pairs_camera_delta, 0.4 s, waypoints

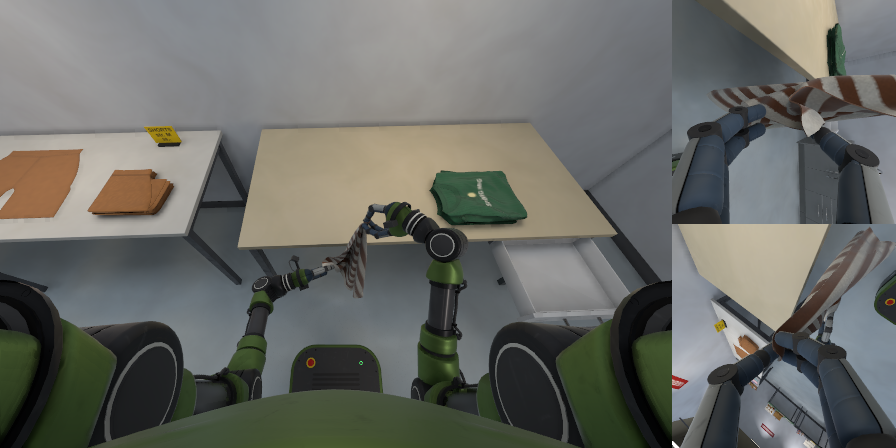R 96 -1 692, -56 9 82, 32 94 11, 0, tips 0 -9 144, 12 -1 144, -12 3 146. L -36 176 909, 75 -13 64, 56 -37 -74, 39, tips 0 29 146, 12 -28 147, -12 -28 147. Base. Head 0 57. Camera 1714, 0 -54 -84

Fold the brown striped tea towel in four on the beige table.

R: position x=+0 y=+0 z=+0 thumb thumb_x=+0 thumb_y=+27 thumb_z=-17 index index_x=+0 index_y=-19 index_z=-12 middle middle_x=+0 middle_y=-23 middle_z=-14 | L: position x=-39 y=+10 z=-19 grip=+9 thumb thumb_x=+0 thumb_y=+4 thumb_z=+0 index index_x=+0 index_y=-5 index_z=+0 middle middle_x=+0 middle_y=-5 middle_z=+0 | base forward=+0 left=+0 turn_left=+0.0 | head pan=-0.1 tilt=+0.1
